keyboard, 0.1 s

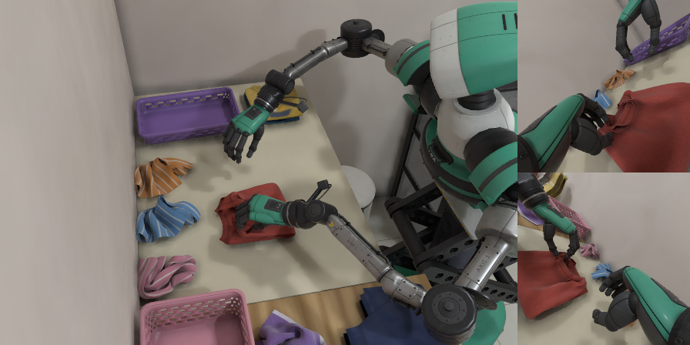R -41 908 1007, -23 94 -25, -63 -34 -70, 35, tips 15 22 124, 21 72 125, 4 72 125, -12 72 121, -28 74 110. L -18 960 817, -41 90 17, 82 44 -36, 19, tips 15 -30 124, 21 -64 125, 4 -63 125, -13 -62 122, -27 -64 110. Base. Camera 1772, 0 69 72, 100 0 0

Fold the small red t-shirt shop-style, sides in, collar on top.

R> x1 L> d1 f1 x7 index 0 1 0 middle 0 1 0
